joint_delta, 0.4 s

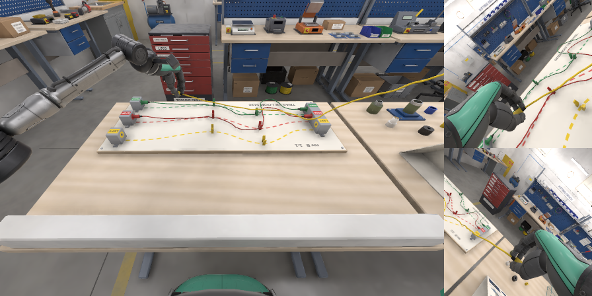R joints 112 75 -47 54 83 -101 -33, 420 -618 446, 19 1 -98, 96 23 18, 8, tips 16 33 125, 23 54 125, 6 56 125, -10 42 56, -22 42 51. L joints 80 37 -65 74 64 -56 15, 685 160 169, 16 -6 -99, -92 35 -17, 8, tips 15 -35 124, 23 -56 125, 5 -59 126, -10 -43 56, -22 -42 51. Torso joints 295. Base. Head 0 42. Camera 115 0 471, 69 0 -73, 0 -100 0

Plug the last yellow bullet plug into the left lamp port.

R500500500500500500500492t502526490i498490496m500488494r499499501l501500500 L500500500500500500500492t503475490i499511496m500512495r500500500l501500500 B500500500
